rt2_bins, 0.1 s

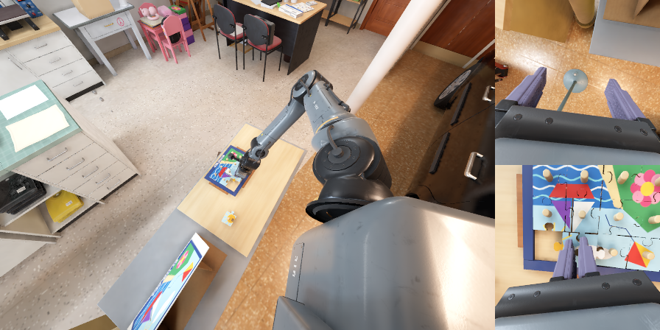R 353 -431 56, 39 -1 -92, -1 -100 1, 10. L 245 423 212, 23 12 -96, -25 -95 -18, 94. Base. Head -73 61. Camera 179 -62 902, 14 -46 -88, -96 -29 0

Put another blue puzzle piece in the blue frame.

0 128 128 127 128 128 128 254 128 128 128 128 128 128 0 128 128 128 128 128
